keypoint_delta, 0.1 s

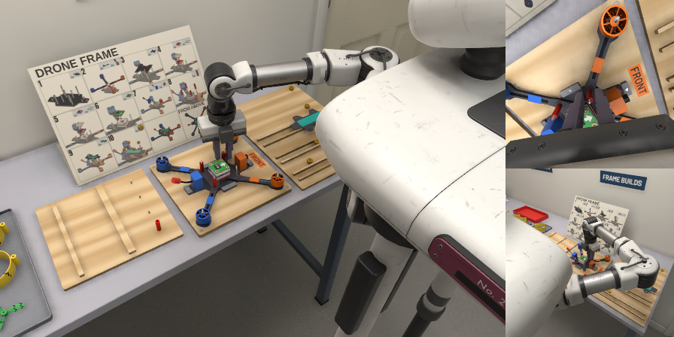R -59 750 813, 1 100 0, 94 -1 33, 19. Base. Camera 800, 2 70 71, 100 -2 0

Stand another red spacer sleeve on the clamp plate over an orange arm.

R500499500495500498505500502
